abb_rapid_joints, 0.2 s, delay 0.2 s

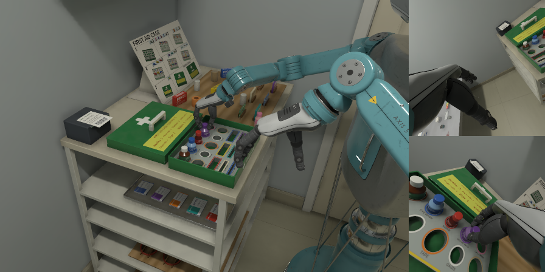R joints 69 26 -66 86 30 -83 69, 617 -159 66, 0 2 -100, 96 -29 -1, 15, tips 15 32 126, 22 62 125, 3 63 125. L joints 88 75 -51 127 77 -91 48, 441 321 293, 0 0 -100, -100 0 0, 96, tips 15 12 123, 21 -106 124, 4 -106 125. Torso joints 294. Base. Camera 526 837 680, 8 -83 -55, -99 -12 4
T_ROB_R: MoveAbsJ [68.9,26.2,-65.5,85.6,29.6,-83.0,68.8], vmax, fine, tool0;
T_ROB_R: g_MoveTo 14.9;
T_ROB_R: Set_thumb [14.9,32.3,125.7];
T_ROB_R: Set_index [22.1,61.8,125.4];
T_ROB_R: Set_middle [3.1,62.6,124.7];
T_ROB_L: MoveAbsJ [88.2,74.6,-51.1,127.1,77.1,-91.4,48.4], vmax, fine, tool0;
T_ROB_L: g_MoveTo 96.0;
T_ROB_L: Set_thumb [15.2,12.0,123.1];
T_ROB_L: Set_index [21.2,-105.7,124.2];
T_ROB_L: Set_middle [4.1,-106.2,125.3];
Set_torso [294.3];
Set_base [0.0,0.0,0.0];

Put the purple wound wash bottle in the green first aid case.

T_ROB_R: MoveAbsJ [69.6,26.5,-65.0,86.6,30.3,-84.3,68.5], vmax, fine, tool0;
T_ROB_R: g_MoveTo 29.5;
T_ROB_R: Set_thumb [14.8,21.9,124.6];
T_ROB_R: Set_index [22.1,72.4,125.3];
T_ROB_R: Set_middle [3.1,73.4,124.7];
Set_base [0.1,-0.1,0.0];
